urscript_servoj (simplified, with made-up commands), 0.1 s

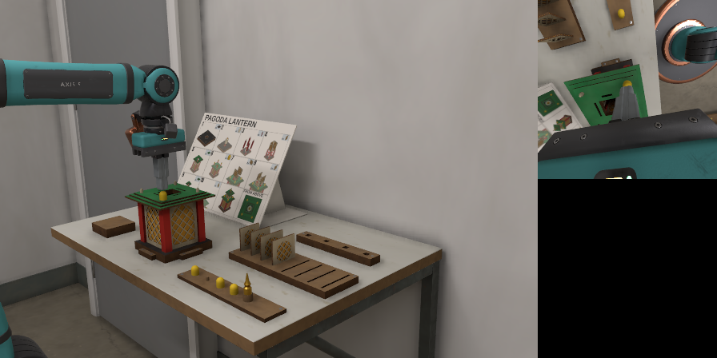R joints -9 -23 117 0 85 -94, 419 55 182, 0 0 -100, -98 -22 0, 0. Camera 22 -1142 502, 48 84 -25, 87 -50 -2
servoj([-0.1521, -0.3965, 2.0487, -0.0014, 1.4923, -1.6407])
rq_move(255)

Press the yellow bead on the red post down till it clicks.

servoj([-0.1501, -0.3968, 2.0616, -0.0013, 1.4797, -1.6427])
